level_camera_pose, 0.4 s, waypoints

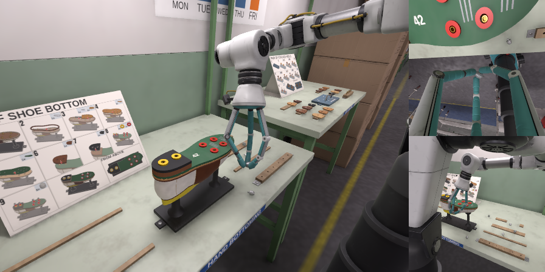R 128 311 465, 3 94 -35, 99 2 15, 11, tips 0 -9 199, 12 5 199, -12 6 199. Base. Camera 482, 2 45 89, 100 -5 0
R532578366503594465599502515011t500500500i500500500m500500500 B500500500

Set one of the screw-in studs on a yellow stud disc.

R521563363506579440576536554000t500502499i491498497m507498498
